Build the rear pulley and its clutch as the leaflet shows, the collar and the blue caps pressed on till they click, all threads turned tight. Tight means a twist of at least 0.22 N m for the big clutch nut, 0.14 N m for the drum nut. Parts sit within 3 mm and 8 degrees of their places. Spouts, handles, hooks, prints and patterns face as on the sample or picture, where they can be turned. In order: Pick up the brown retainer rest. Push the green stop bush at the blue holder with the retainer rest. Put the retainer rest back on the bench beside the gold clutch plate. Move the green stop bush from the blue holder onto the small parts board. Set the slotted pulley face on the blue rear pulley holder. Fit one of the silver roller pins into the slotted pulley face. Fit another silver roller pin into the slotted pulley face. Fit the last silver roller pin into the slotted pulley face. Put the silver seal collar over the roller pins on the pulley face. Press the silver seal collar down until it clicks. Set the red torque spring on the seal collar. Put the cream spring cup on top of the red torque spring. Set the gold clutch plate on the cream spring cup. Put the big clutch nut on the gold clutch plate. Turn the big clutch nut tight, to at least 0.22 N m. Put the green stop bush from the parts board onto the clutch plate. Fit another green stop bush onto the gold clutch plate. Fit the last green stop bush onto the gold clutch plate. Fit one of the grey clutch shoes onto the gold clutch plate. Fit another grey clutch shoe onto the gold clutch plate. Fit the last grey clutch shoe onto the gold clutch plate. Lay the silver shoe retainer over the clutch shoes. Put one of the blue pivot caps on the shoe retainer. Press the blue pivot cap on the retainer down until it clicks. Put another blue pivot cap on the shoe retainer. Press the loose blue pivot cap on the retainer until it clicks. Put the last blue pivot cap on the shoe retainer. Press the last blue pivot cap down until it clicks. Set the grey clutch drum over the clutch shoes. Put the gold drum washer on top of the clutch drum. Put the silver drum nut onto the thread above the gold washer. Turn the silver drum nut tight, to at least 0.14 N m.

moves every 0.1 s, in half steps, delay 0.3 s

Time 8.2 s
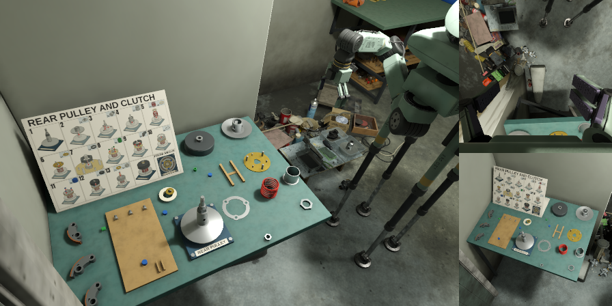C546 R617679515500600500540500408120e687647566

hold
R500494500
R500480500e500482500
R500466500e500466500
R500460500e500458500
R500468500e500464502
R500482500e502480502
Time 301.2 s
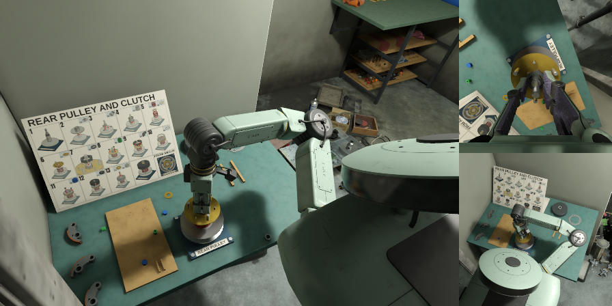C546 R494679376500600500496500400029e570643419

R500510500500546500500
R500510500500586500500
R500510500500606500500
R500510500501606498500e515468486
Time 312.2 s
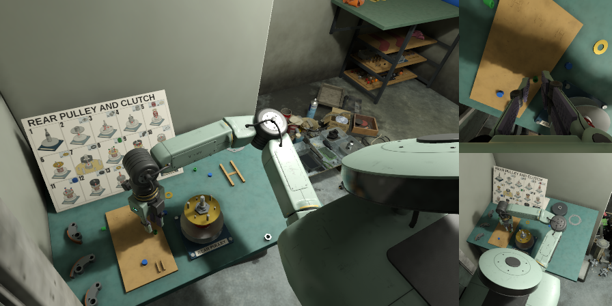C546 R458701370500600500555500584022e537643414

R500514500
R500508500
hold
hold
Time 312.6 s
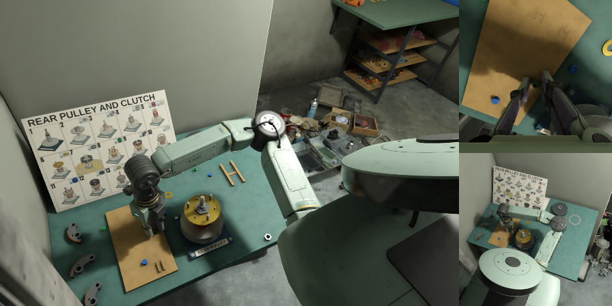C546 R458707370500600500555500584022e537645415

R500498500500500500478
hold
R500500500
hold
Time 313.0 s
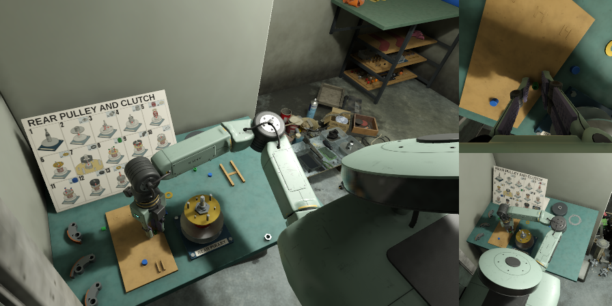C546 R458707370500600500555500584022e537645415

hold
hold
hold
hold
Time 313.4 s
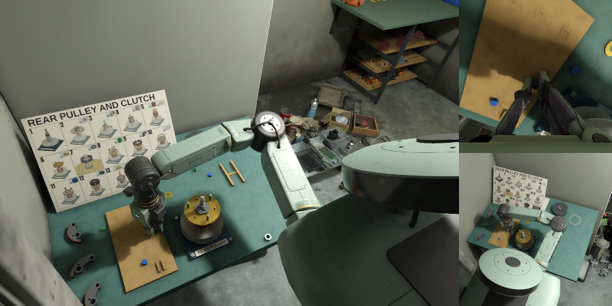C546 R458707370500600500555500584011e537645415

R502492501
R506478502
R515456507
R526438512e530480503
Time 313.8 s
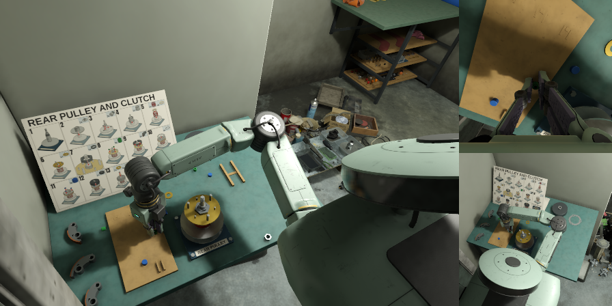C546 R458707370500600500555500584011e537644415

R536426517
R544418522
R547414523501502498500
R551420526
